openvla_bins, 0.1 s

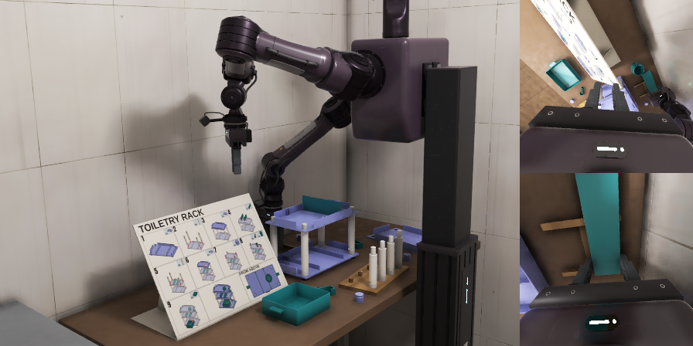R 50 245 2099, 3 98 20, -72 -12 68, 49. L -67 -12 1714, 3 98 21, -17 -20 97, 22. Base. Camera 685, -3 -98 -20

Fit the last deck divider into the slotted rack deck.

128 118 125 126 132 128 90 136 125 136 136 132 127 83 128 128 128
